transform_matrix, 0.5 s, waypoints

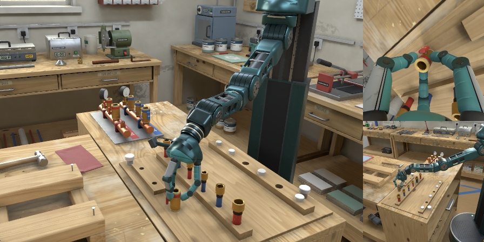R 808 -27 61, 36 -1 -93, -92 16 -36, 27, tips 0 -21 153, 19 11 153, -19 11 153. Base. Camera 1511 378 594, -81 -46 -37, -50 87 3
matrix: -0.150 -0.921 0.358 0.808 -0.988 0.156 -0.012 -0.027 -0.045 -0.356 -0.933 0.061; gripper: 0.027; thumb: 0.000 -0.021 0.153; index: 0.019 0.011 0.153; middle: -0.019 0.011 0.153
base: 0.000 0.000 0.000

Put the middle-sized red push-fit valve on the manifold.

matrix: -0.150 -0.922 0.358 0.808 -0.988 0.156 -0.012 -0.027 -0.045 -0.355 -0.934 0.060; gripper: 0.007; thumb: 0.000 0.007 0.137; index: -0.013 -0.008 0.129; middle: 0.012 -0.007 0.131
